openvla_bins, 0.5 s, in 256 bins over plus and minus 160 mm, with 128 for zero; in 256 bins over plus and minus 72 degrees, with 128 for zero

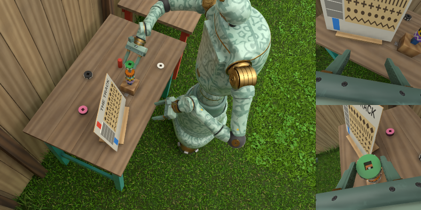R -157 -226 1476, -41 88 22, -88 -45 16, 54. L -11 33 1448, -83 18 53, 12 -87 49, 80. Base. Camera 2171, 9 -47 -88

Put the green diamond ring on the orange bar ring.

126 139 149 128 128 128 96 128 128 128 128 128 128 187 128 128 128
